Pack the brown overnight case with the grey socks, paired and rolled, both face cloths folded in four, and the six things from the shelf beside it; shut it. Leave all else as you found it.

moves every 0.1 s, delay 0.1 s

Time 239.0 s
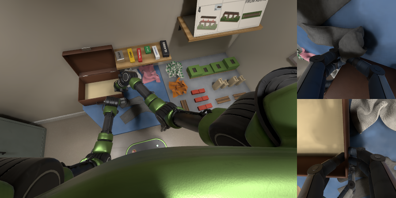C566 R448717365487598516596508525000t500493642i512510645m488509644e526649294 L449731349537580547410543498000t500505641i512493645m488494644e445659239

hold
L499500499
L498502500
L496503500
L496503500
L495502499
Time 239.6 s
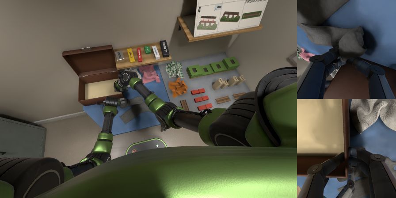C566 R448717365487598516596508525000t500493642i512510645m488509644e526649294 L449731349537580547410543499000t500505641i512493645m488494644e445659239

L495502499
L495501499
L495501499
L496500499
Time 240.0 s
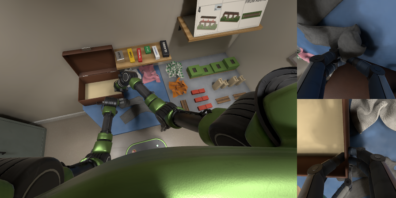C566 R448717365487598516596508525000t500493642i512510645m488509644e526649294 L447732349537580547410543498000t500505641i512493645m488494644e445659239

L496500499
L495500498
L495499498
L495499498
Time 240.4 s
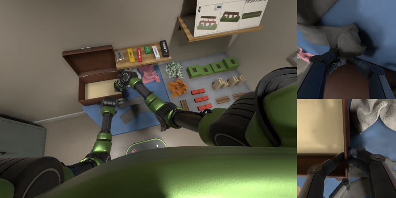C566 R448717365487598516596508525000t500493642i512510645m488509644e526649294 L445732349537580547410543499000t500505641i512493645m488494644e445659239

L495499498
L495500498
L495500498
L495500498
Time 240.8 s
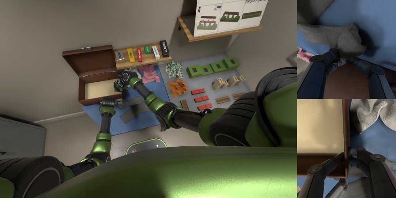C566 R448717365487598516596508525000t500493642i512510645m488509644e525649294 L444732348537580547410543499000t500505641i512493645m488494644e445659239

L494500498
L494499498
L494499497
R501500499 L494499497
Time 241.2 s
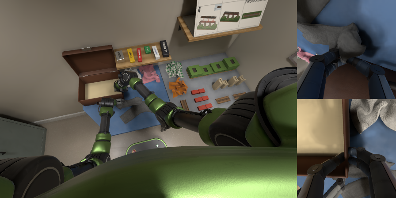C566 R448717365487598516596508525000t500493642i512510645m488509644e525649294 L442732348537580547410543499000t500505641i512493645m488494645e444659239

L494499497
L493499497t500482490m500517491
L493499497i500518491
L492499497
